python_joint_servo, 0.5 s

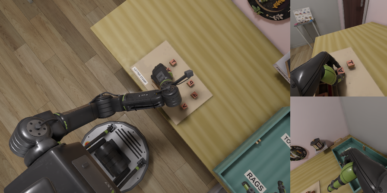R joints 18 63 19 122 -113 80 -90, 471 -356 315, 49 67 -56, 73 -67 -15, 72, tips 15 -12 123, 16 105 124, 7 43 75, -10 40 66, -21 39 60. L joints 36 -3 -33 83 -29 -112 116, 562 139 36, 43 0 -90, 1 -100 0, 8, tips 15 -29 124, 15 -61 125, 6 -44 66, -9 -40 58, -21 -39 53. Torso joints 390. Base. Camera 319 19 988, 9 10 -99, 75 -66 0
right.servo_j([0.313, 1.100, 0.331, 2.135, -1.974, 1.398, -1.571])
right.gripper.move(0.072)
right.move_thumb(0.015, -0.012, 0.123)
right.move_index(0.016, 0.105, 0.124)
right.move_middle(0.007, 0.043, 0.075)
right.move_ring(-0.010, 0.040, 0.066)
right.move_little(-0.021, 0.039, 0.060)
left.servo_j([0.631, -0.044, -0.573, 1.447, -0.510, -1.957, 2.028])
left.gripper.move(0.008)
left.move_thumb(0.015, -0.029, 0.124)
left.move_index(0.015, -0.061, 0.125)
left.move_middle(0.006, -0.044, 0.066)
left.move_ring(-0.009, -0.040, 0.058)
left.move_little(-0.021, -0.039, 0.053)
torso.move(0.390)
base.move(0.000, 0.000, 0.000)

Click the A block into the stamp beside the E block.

right.move_index(0.016, 0.106, 0.124)
right.move_middle(0.006, 0.043, 0.075)
right.move_ring(-0.010, 0.040, 0.067)
left.servo_j([0.570, 0.081, -0.569, 1.640, -0.392, -1.852, 1.822])
left.gripper.move(0.000)
left.move_thumb(0.017, -0.049, 0.118)
left.move_index(0.019, -0.041, 0.118)
left.move_middle(0.006, -0.045, 0.063)
left.move_ring(-0.010, -0.041, 0.056)
left.move_little(-0.021, -0.041, 0.051)
